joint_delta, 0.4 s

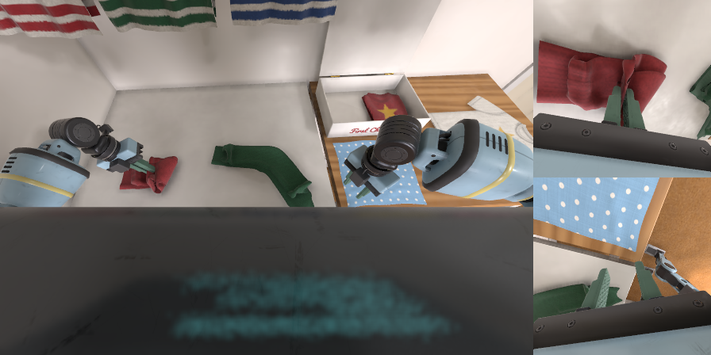R joints 72 55 -74 121 65 -88 121, 379 -243 214, 0 0 -100, -84 -54 -1, 40. L joints 38 46 -19 87 67 -85 25, 470 379 157, 8 -33 -94, 23 -91 34, 6. Torso joints 469. Base. Head 0 62. Camera 136 0 728, 47 0 -88, 0 -100 0

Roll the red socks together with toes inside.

L493509508492508503485542 B500500500
